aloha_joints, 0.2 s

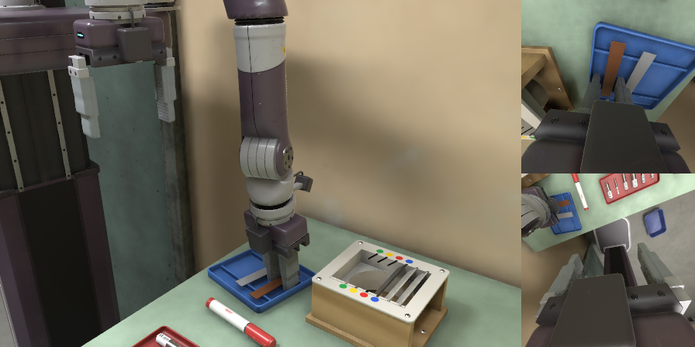R joints -33 22 25 108 0 25 33, 350 1 311, 0 0 -100, 0 -100 0, 94. L joints -4 86 4 86 -62 10 -23, 430 197 22, -1 16 -99, -100 -3 0, 26. Torso joints 932. Camera 906 -259 474, -70 60 -38, 66 75 -1
[-0.075, 1.504, 0.071, 1.498, -1.080, 0.179, -0.396, 0.28, -0.581, 0.386, 0.432, 1.889, -0.002, 0.435, 0.583, 1.00, 0.932]

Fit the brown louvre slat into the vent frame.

[-0.075, 1.507, 0.071, 1.494, -1.081, 0.178, -0.395, 0.28, -0.581, 0.386, 0.432, 1.889, -0.002, 0.435, 0.583, 1.00, 0.933]
